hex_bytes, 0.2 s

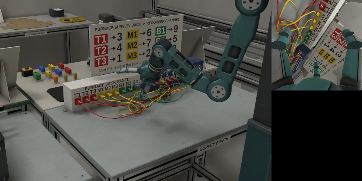R 13 545 1447, -51 48 71, -28 -87 40, 148, tips 0 -84 152, 73 42 152, -73 42 152. Base. Camera 730, 1 39 92, 100 -3 0

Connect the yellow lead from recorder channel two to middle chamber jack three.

done
